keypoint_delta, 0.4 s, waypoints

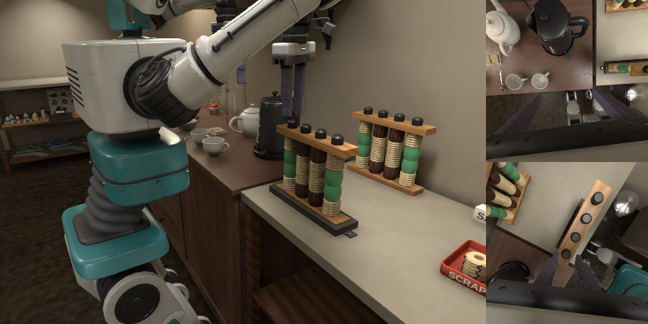R 126 187 836, 0 100 0, -65 0 -76, 43. L -48 129 1065, 0 100 0, 56 0 -83, 128. Base. Camera 443, -1 37 93, 100 2 0

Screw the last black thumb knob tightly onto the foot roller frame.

R467466446524500528475500472 L500500500 B500500500
